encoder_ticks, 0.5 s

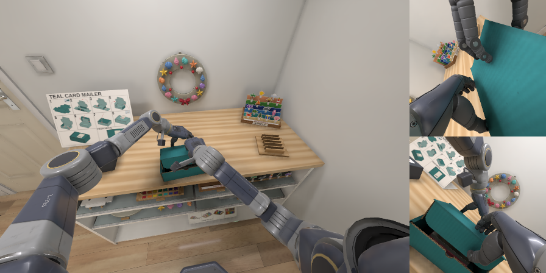R joints 17 34 -56 104 -1 -72 34, 548 -15 937, 34 8 -94, 91 22 35, 51, tips 15 13 125, 21 78 126, 4 79 126, -12 79 122, -28 81 109. L joints 10 79 -88 34 113 -56 -73, 672 25 880, 19 2 -98, -13 99 0, 84, tips 15 2 124, 20 -97 125, 4 -96 125, -12 -97 121, -28 -95 107. Torso joints 561. Base. Camera 117 -13 1429, 73 -11 -67, -15 -99 0
2245,2436,1409,3233,2040,1223,2434,51,15,13,125,21,78,126,4,79,126,-12,79,122,-28,81,109,2157,2949,1052,2436,3331,1407,1218,84,15,2,124,20,-97,125,4,-96,125,-12,-97,121,-28,-95,107,561,0,0,2048

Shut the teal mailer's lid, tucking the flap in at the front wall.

2267,2389,1390,3241,2002,1261,2429,38,14,18,124,21,78,126,4,78,125,-12,79,122,-28,81,109,2157,2948,1053,2438,3332,1404,1214,85,15,3,125,23,-96,125,4,-96,125,-12,-97,121,-27,-97,106,561,0,0,2048
